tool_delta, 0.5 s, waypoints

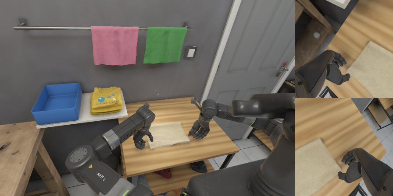R 307 684 611, -50 83 -23, 68 55 48, 34, tips 15 22 124, 21 71 125, 4 72 125, -12 72 122, -27 74 109. L 43 685 548, 56 83 3, 83 -55 -10, 34, tips 15 -22 124, 21 -71 125, 4 -71 125, -13 -72 121, -28 -74 110. Base. Camera 731, 4 58 81, 100 -6 0

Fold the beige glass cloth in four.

R512498464481467451500t500500500i500501500m500500500r500500500l500500500 L496505463519466548500t500501500i500499501m500500501r500500500l500500500 B500500500
